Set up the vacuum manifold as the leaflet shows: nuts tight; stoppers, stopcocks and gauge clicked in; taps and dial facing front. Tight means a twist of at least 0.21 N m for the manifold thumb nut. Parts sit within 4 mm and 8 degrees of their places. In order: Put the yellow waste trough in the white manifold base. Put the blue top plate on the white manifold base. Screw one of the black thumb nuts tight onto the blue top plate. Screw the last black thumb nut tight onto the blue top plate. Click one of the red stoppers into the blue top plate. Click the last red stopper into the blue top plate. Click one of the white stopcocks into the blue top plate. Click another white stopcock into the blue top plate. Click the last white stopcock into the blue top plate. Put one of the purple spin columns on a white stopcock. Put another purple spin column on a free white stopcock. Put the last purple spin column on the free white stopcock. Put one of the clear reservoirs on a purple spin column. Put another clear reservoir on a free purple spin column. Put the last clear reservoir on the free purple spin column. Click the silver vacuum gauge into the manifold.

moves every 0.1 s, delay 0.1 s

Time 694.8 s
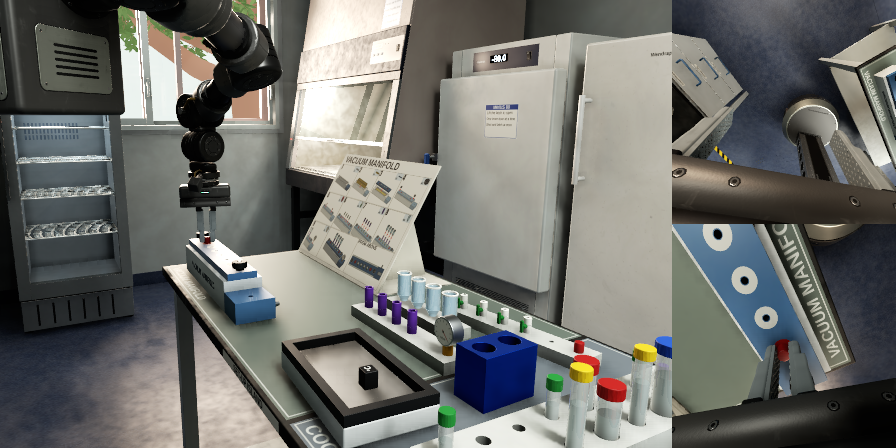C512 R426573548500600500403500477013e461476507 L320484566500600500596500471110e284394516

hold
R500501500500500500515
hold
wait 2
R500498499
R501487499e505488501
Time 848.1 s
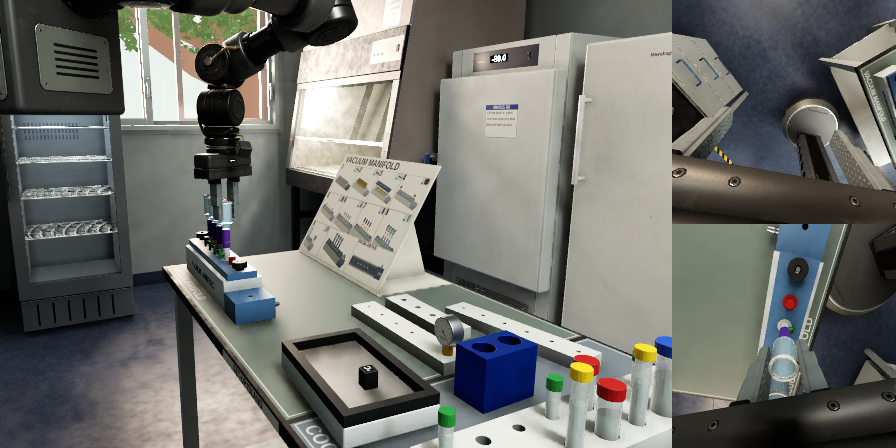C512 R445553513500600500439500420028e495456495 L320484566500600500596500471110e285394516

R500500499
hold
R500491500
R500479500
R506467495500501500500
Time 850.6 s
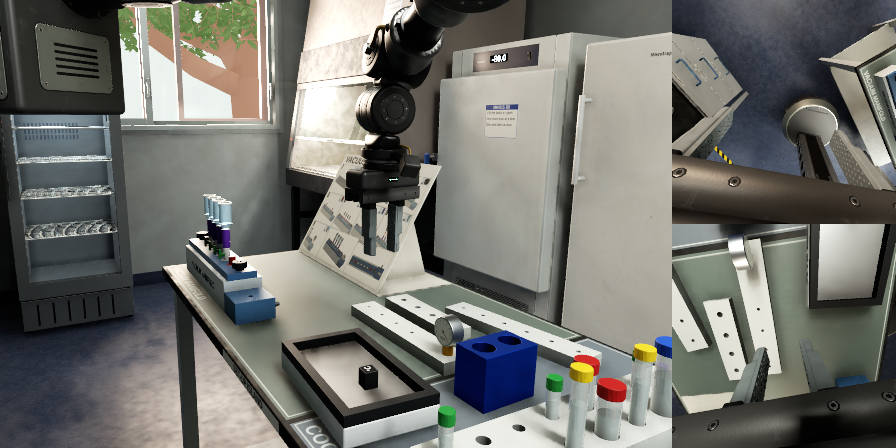C512 R521556449500600500416500445037e537459397 L321483566500600500596500471110e285394516

R544512464500506500500e487506461
R537519468500505499500e492505476
R528527477500504499500e498501493
R517529485e503497507
R508524495e504497511
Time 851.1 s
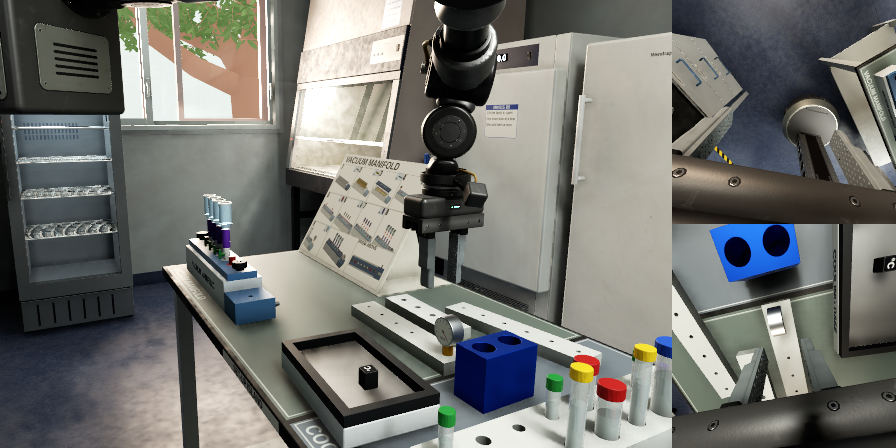C512 R540564433500600500412500453039e533461383 L321483565500600500596500471110e285394516

R502514500e504498509
hold
hold
hold
hold
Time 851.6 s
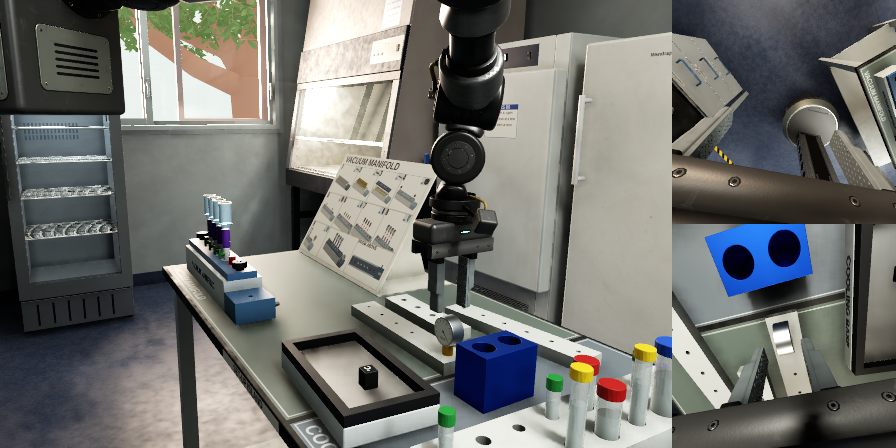C512 R542571432500600500411500454039e534460387 L321484566500600500596500471110e285394516

R500508500
R500516500
R500521500
R499522500
R500520500
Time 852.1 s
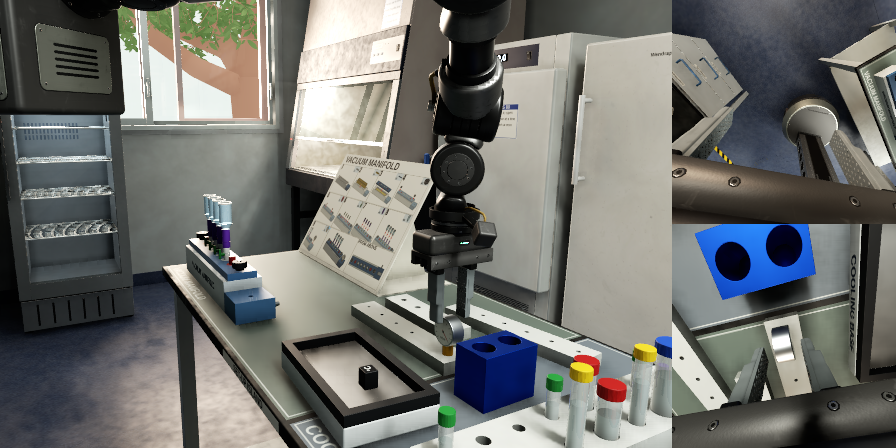C512 R542576432500600499411500454039e535461390 L321484566500600500596500471110e285394516

R499516500
R500509500
hold
hold
R500499500501500500472
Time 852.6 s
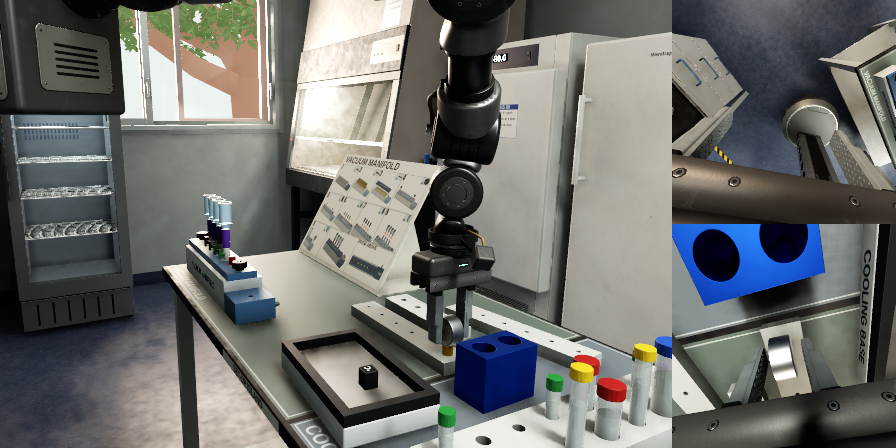C512 R542582431500600499411500454039e536463395 L321484566500600500596500471110e285394516

hold
hold
hold
hold
hold
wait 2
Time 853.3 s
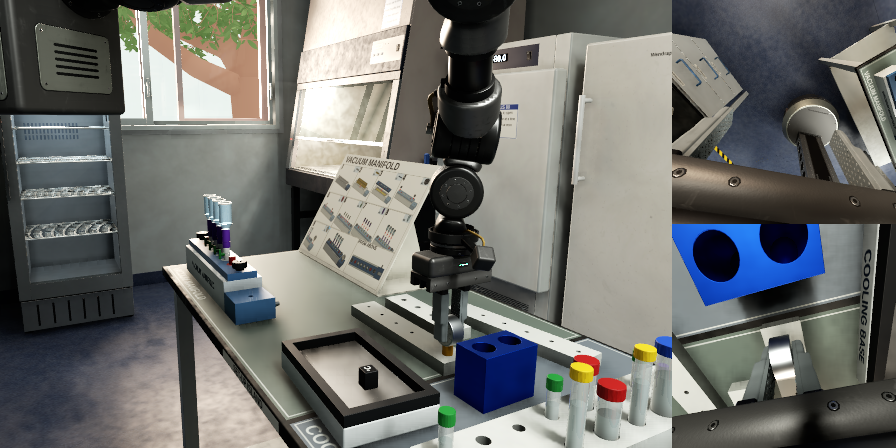C512 R542582432500600500411500454019e536463395 L321484566500600500596500471110e285394516

R500489500
R499475500
R498459501
R495449502e493489472
R487447507
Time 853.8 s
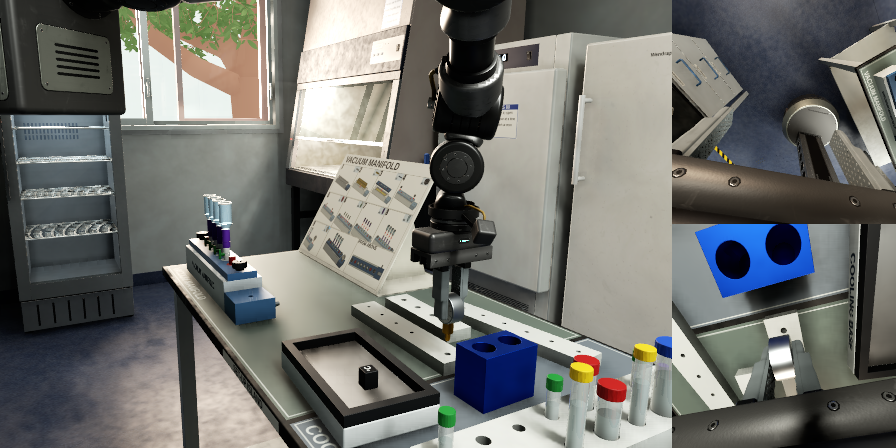C512 R542571432500600501411500454019e534461388 L321484566500600500596500471110e285394516

R478450514499500500500
R467461522
R458473527
R452486530
R450494531
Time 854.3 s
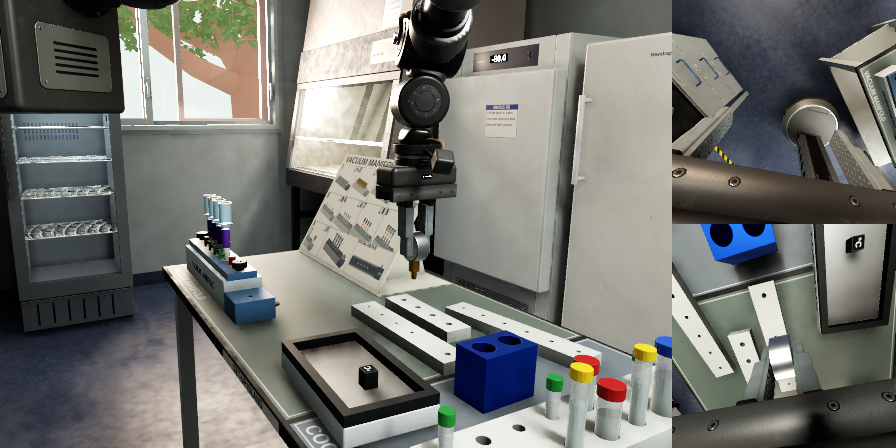C512 R528552441501600500411501454019e533458385 L321484566500600500596500471110e285394516

R450498531
R449500532
R449500532
R449500532
R449500531e498501576
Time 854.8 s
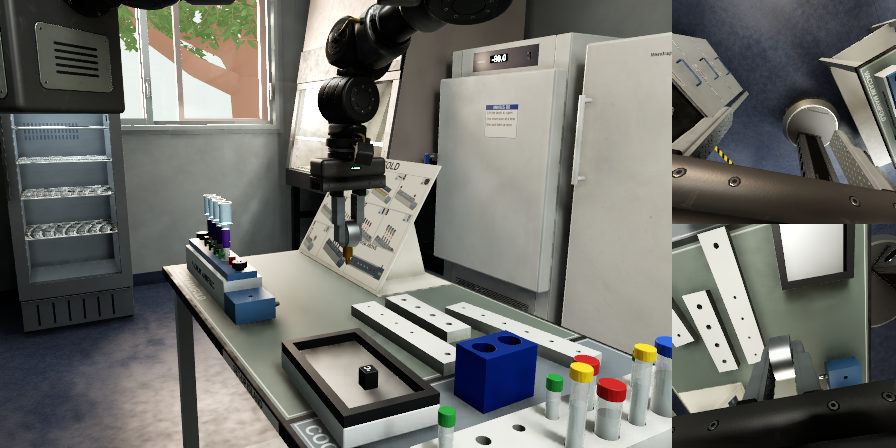C512 R503551456500600500411500454019e538461409 L321483566500600500596500471110e285393516

R449500531e491492584
R450498532e483485588
R449499531e475491585
R450502530e469498578
R453508529e465507568
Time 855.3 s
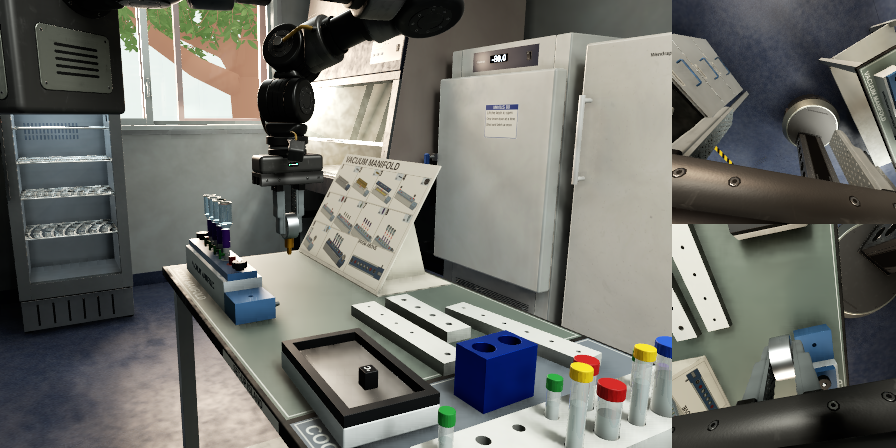C512 R478551472500600500411500454019e532459450 L321484566500600500596500471110e285394516

R459517525e467514555
R466527521e468523542
R477535514e477529525
R486537509
R493532503
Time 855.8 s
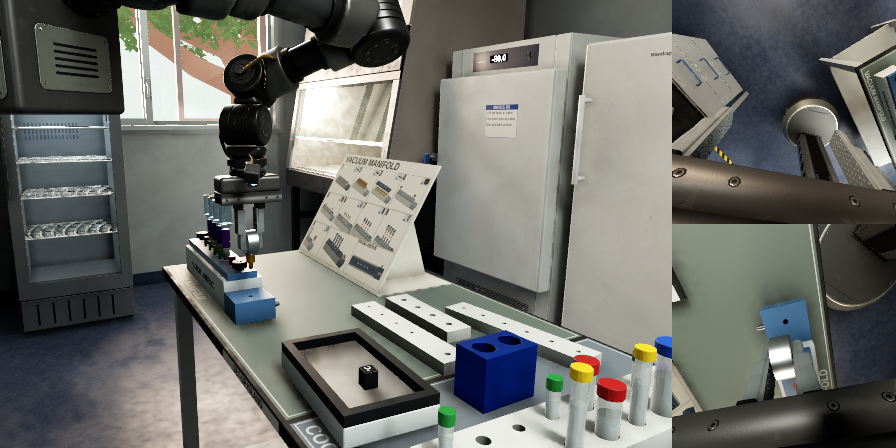C512 R461563482500600499411500454019e516467476 L320484566500600500596500471110e285394516

R498523500
R500513500
hold
hold
hold
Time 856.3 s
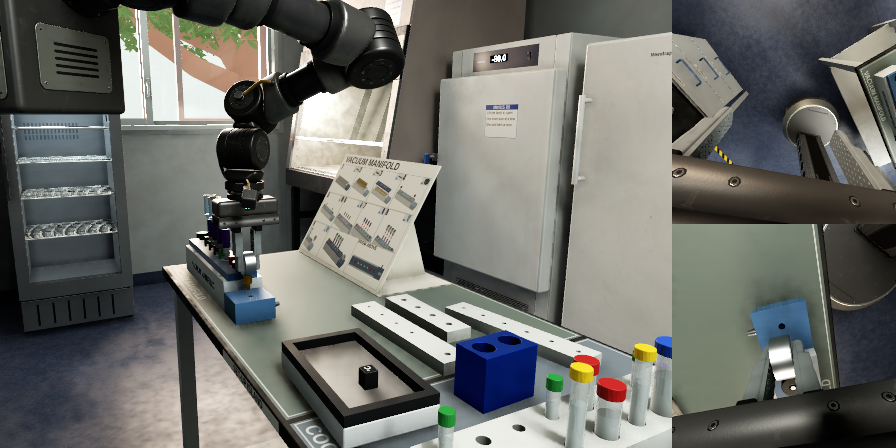C512 R460571483500600500411500454019e514475476 L321484566500600500596500471110e285394516

hold
hold
R501499499
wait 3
R501501497
R503502494
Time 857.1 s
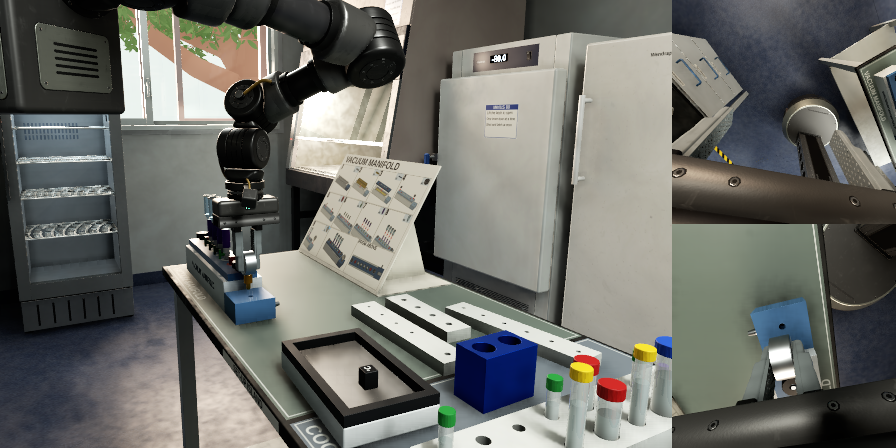C512 R460571483500600500411500454019e515475476 L320484566500600500596500471110e285394516

R504504492
R504504493
R502503495
hold
R500500500
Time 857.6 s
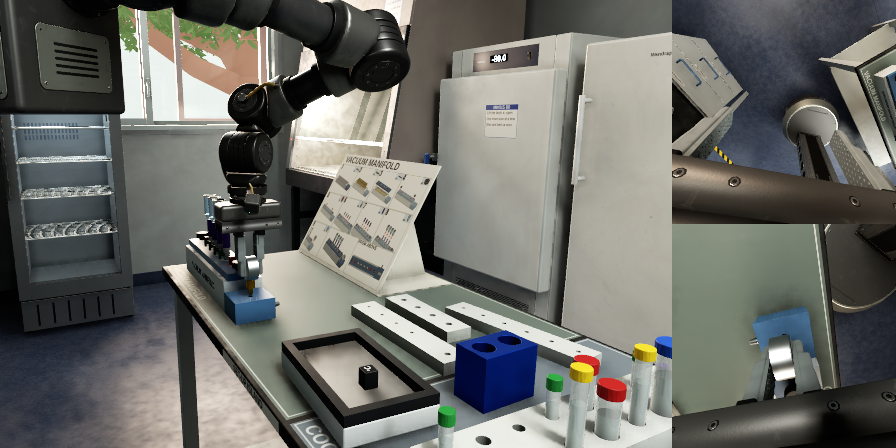C512 R462573480500600500411500454019e516476473 L321483566500600500596500471110e285394516

R500500500500501500500
hold
hold
hold
R500500500
R500503500
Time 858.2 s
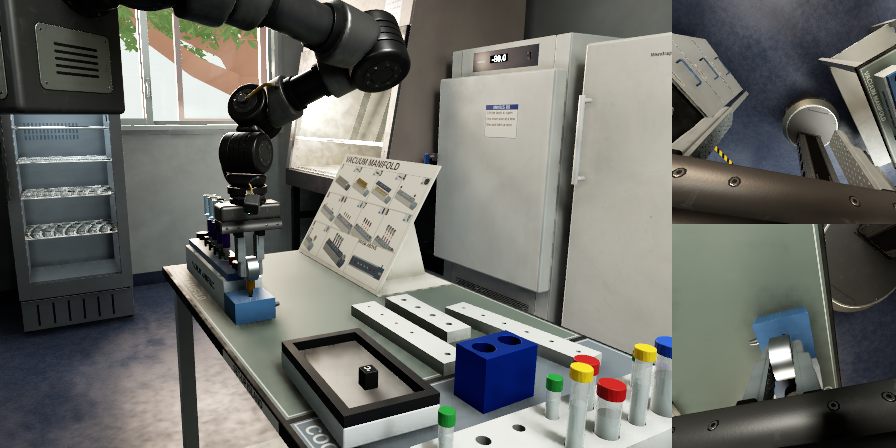C512 R462573480500600500411500455019e516477473 L321484566500600500596500471110e285394516

R500506500
R500508500
R500509500
R500508500
R500507500
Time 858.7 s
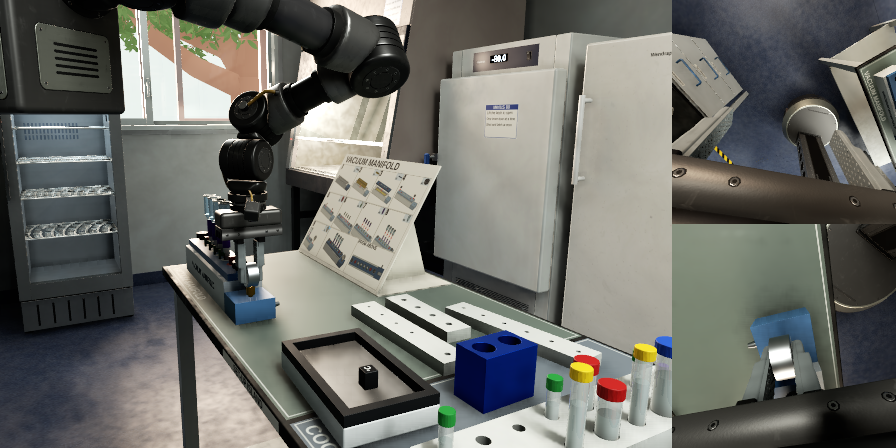C512 R462576480500600500411500455019e516479473 L320484566500600500596500471110e285394516

R500505500
hold
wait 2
R500501499
R500499500
hold
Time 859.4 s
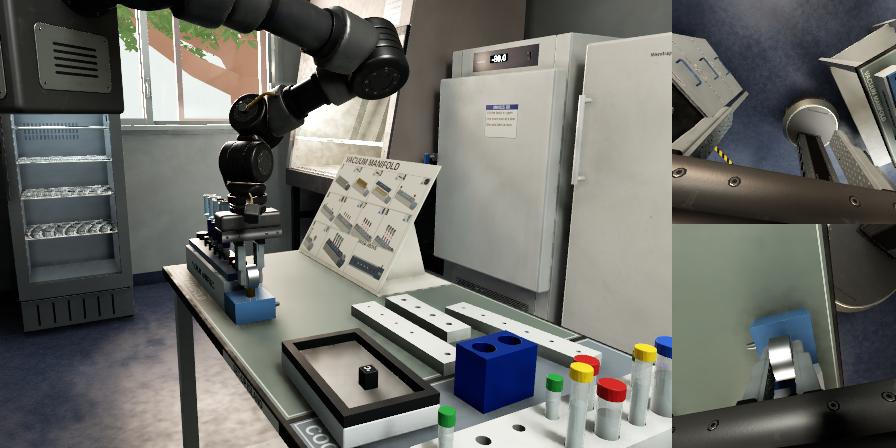C512 R462577480500600500411500455019e516480472 L320484566500600500596500471110e285394516

hold
hold
R500500500
hold
R500501500
R500501500500500500514
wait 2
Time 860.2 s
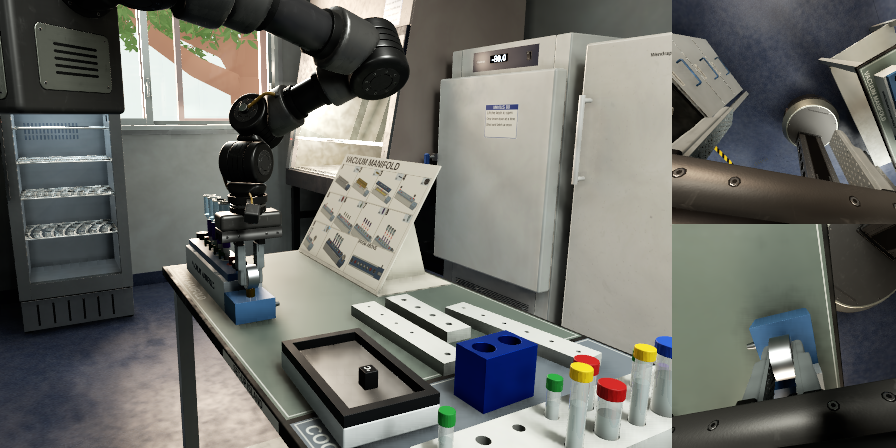C512 R462577480500600500411500455019e516480472 L320484566500600500596500471110e285394516

hold
R500499500
R500492499
R500483499
R500472500
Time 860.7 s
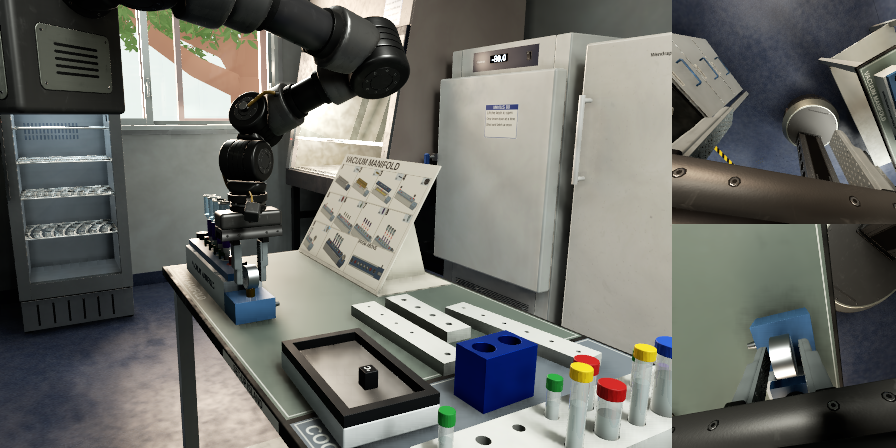C512 R462575480500600500411500455033e516479473 L321484566500600500596500471110e285394516

R500464500500500500515e500470508
R500463500
R500467500499500500526
R500475500
R500483500
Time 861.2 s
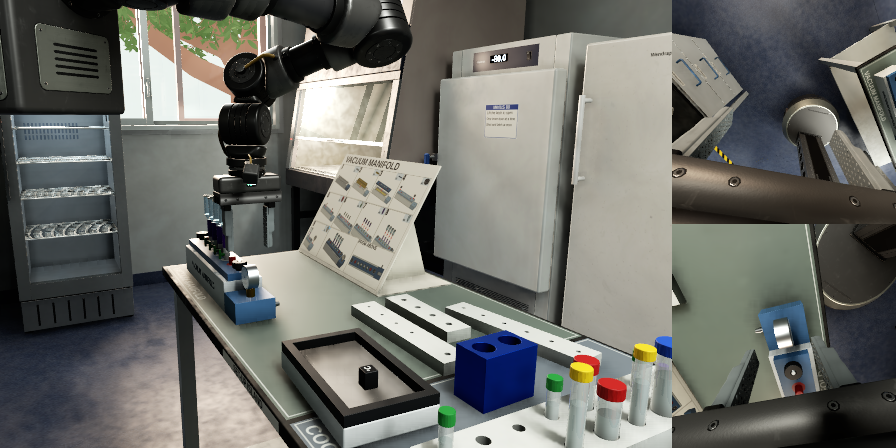C512 R462559480500600500411500455060e517467475 L320484566500600500596500471110e285394516

R500492499
R500497500
hold
hold
hold
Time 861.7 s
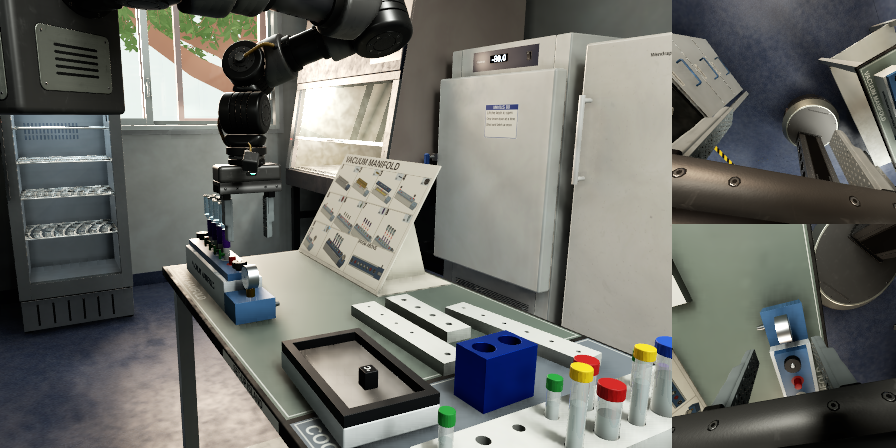C512 R462556480500600500411500455060e517463475 L321484566500600500596500471110e285394516

hold
hold
hold
hold
hold
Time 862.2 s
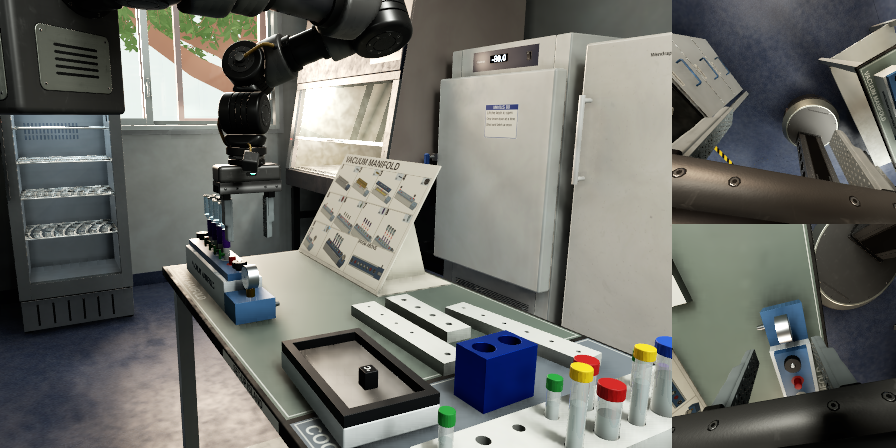C512 R462556480500600500411500455060e517463476 L321484566500600500596500471110e285394516

hold
hold
hold
hold
hold
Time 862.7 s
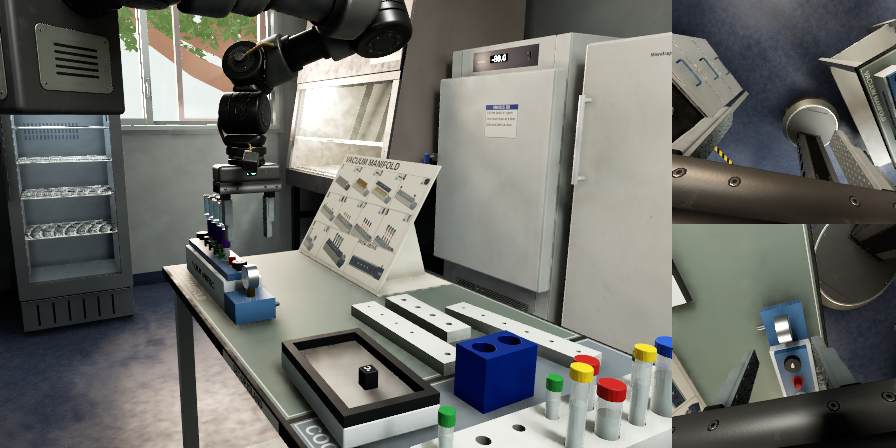C512 R462556480500600500411500455060e517463476 L321484566500600500596500471110e285394516

done
